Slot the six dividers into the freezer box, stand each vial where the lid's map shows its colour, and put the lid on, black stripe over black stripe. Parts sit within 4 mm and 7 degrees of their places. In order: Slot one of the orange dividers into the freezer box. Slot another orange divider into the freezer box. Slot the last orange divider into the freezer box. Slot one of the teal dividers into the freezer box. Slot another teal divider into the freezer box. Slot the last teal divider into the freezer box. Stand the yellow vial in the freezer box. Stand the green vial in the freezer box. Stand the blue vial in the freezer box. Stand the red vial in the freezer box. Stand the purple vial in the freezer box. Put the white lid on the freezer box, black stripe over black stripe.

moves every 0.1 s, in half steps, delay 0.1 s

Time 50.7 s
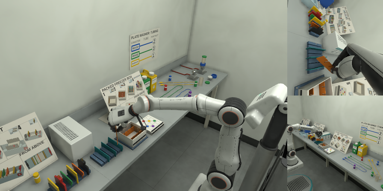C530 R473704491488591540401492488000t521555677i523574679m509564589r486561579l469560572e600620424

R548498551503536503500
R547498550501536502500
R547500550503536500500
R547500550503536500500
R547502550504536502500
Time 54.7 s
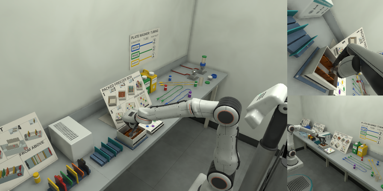C530 R496720514520590538425489565000t522556677i524575679m509564589r486561579l469560572e595621426

R503524500
R501520502
hold
R502502499
hold
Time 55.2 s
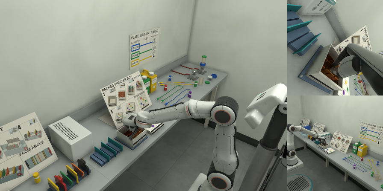C530 R496726514520590538425489565000t522556677i524575679m509564589r486561579l469560572e593621428

Rt503510496
Rt502508497i500492497
Rt501503499i500497499
Rt500500501i500501500
Rt500499500i501501500
Rt500498500i500502500
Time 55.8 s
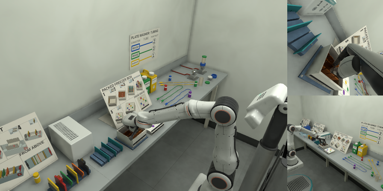C530 R496726514520590538425489565000t521555677i523577679m509564589r486561579l469560572e593621428

Rt500497500i500502500
Rt500495500i499506500m500499502r500499502l500499502
Rt500497500i499505500m500500503r500500505
Rm500498510r500497508l501497507
Ri499501499m500499506r500499504l502496506
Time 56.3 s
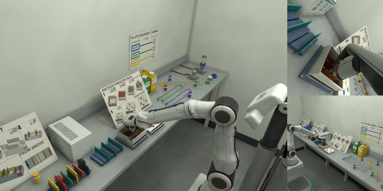C530 R496726514520590538425489565000t521551676i523582679m509563591r486561583l469559574e593621428

Rm500499510r500496506l501498507
Rm500500507r500498507l500499506
Rm500500507l500501504
R503496500r500500503l501500503
Rr500500501
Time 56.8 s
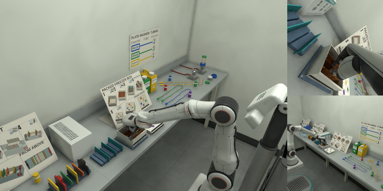C530 R496726514520590538425489565000t521552676i523582678m509562604r486557593l469556584e593621428

hold
Ri500499500
hold
hold
R500474500t500501500i500501500
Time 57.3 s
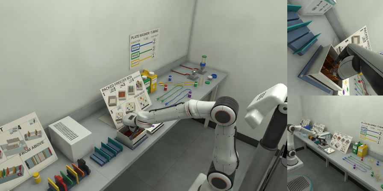C530 R496726514520590538425489565000t521551677i523581678m509562605r486557594l470556585e593621428

R502452499500498500500t500504499i500497499m500500499r500501499l500500499
R499448496497488497500t501508498i501493498m500500496r500500496l500500496
R495460494493480495500t501509497i501492497m500499495l501500496
R488472489492472494500t500497501i500503501m499500502r500500502l500500501
R482484484492468494500t500499501i500503501m500500503r499500503
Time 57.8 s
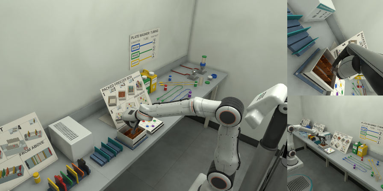C530 R495716513518591538418493557000t522558675i524576676m509562601r486557590l470556581e597621426

R480492483492466494500m500501500r499501500l500501500
R479494481491464495500t500505499i500496499m500500496r500500496l501501497
R480496480492466496500t499499501i499503501m500500502r500500501l501500501
R479498481490466498500t500502500i499500500m500500502r500500502l500499502
R479500481490466498500t500496501i500502501m500500504r500500503l500499503
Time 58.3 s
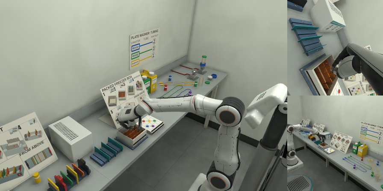C530 R489714508512592537404501528000t521556676i523579677m509562603r486557592l470556583e598620426

R479500481492464499500r500500501
R480498480491464502500i500500501
R480500480491464502500
R479500481493464504500
R482500481494464505500
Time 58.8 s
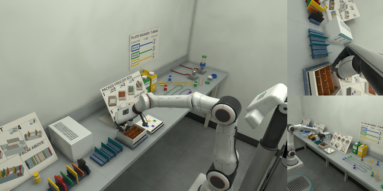C530 R482714502501594533400503494000t522553677i523580679m509562606r486557594l470555585e595621429

R480500480495464507500
R480502480495466507500
R482502481496466508500
R482502481496464508500
R483502480498464510500
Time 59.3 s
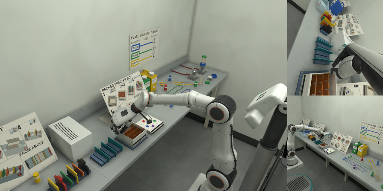C530 R475714497484595528408496461000t522553677i523580679m509562606r486557594l470555585e591622433

R483504480499464508500
R482504481501466510500
R482508481502466512500
R486512483502466512500
R488514486501468510500
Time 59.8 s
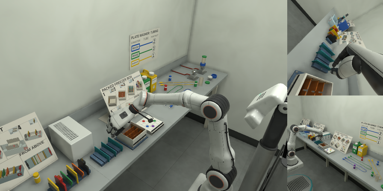C530 R469715492467592522426490433000t522553677i523580679m509562606r486557594l470555585e586624438

R494510492500480506500
hold
hold
R503500500500500500500
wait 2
R503512500
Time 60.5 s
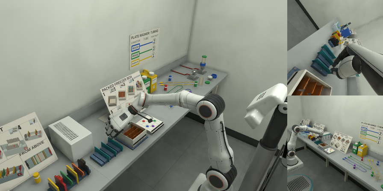C530 R467717490461590518436487425000t522553677i523580679m509562606r486557594l470555585e583626442

R503526503
R503530503
R503526500
R504520499
R503516500
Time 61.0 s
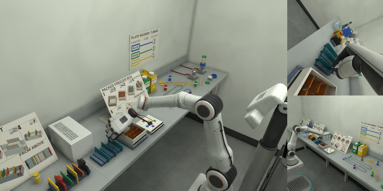C530 R467723491461590518435487425000t522553677i523580679m509562606r486557594l470555585e581627443

hold
R502502499
hold
Rt500506500i501494500
hold
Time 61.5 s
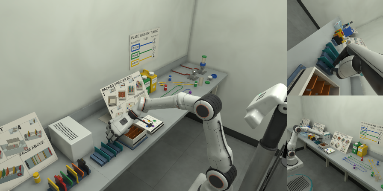C530 R467725491461590518435487425000t522553677i523580679m509562606r486557594l470555585e581627444

Rt500506500
Rt500503498i500495498m500500499
Rt501507497i501492497m500500496r500501497l500501497
Rt501510496i502489496m500499495r500500496l501501496
Ri502490496m500500495r500500496
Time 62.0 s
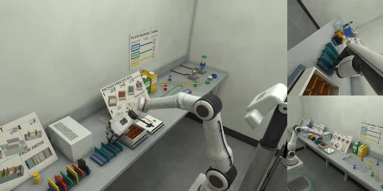C530 R467725491461590518435487425000t522556677i523576679m509562603r486557592l469556583e581627444

R503486500t501511497i502489496m500500495r500500496l501501496
R503466500m500500495r500500496
R503442500500502500500t501510497m500500496r500501496l501501497
R504426502m500500496r500501496l500501497
R517426514500506500500m500500496r500501496l500501497
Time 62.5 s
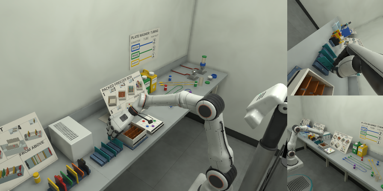C530 R468717491461590519435487425000t522557677i524576679m509562596r486557586l470557578e583626442

R538436536499512498500
R557454552499514498500m500501496r499501496l500501497
R567472561500516500500
R571488566500516500500
R571496566500516500500m500501498r500502499l500501499
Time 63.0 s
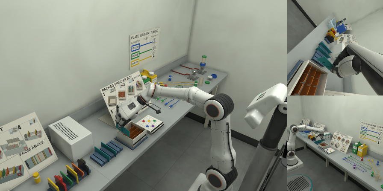C530 R480704503463590523427487433000t522557677i524576679m509563590r486559580l469559573e590623438

R567502564500514497500
R560502556500512497500
R549506545502512499500
R537514534502510499500
R522514520
